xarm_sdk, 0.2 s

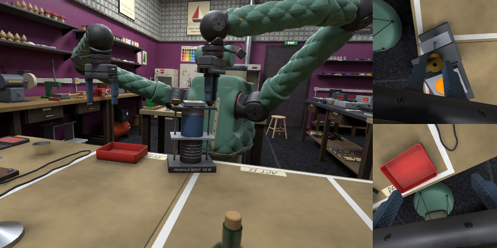R 718 -181 201, 0 0 -100, 0 -100 0, 110. L 620 191 231, 0 0 -100, 100 -5 0, 26. Base. Camera 1277 449 280, -87 -45 -19, -47 88 4
right.set_servo_cartesian([717.5, -181.1, 200.5, 179.9, 0.1, 0.0])
right.set_gripper_position(850)
left.set_servo_cartesian([619.7, 190.7, 230.6, -179.9, -0.3, 86.9])
left.set_gripper_position(200)
base.move(0.0, 0.0, 0.0)

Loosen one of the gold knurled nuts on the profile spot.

right.set_servo_cartesian([717.9, -180.7, 200.4, 179.9, 0.1, 0.0])
left.set_servo_cartesian([620.2, 190.3, 231.1, -180.0, -0.1, 59.1])
left.set_gripper_position(316)
